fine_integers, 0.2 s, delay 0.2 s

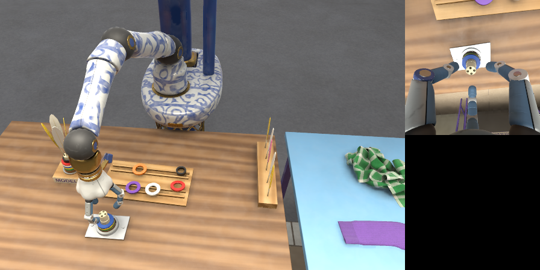R 661 -111 105, 3 0 -100, 62 78 1, 59, tips 0 -37 147, 32 19 147, -32 18 146. Base. Camera 1155 207 885, -72 -5 -69, -7 100 1
66053,-11139,10467,10258,29434,96,5855,0,-3729,14656,3222,1857,14682,-3250,1840,14627,0,0,0

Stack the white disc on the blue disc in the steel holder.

59568,-5834,13919,12112,26288,1113,5886,0,-3735,14652,3190,1875,14674,-3199,1842,14620,-12,10,0
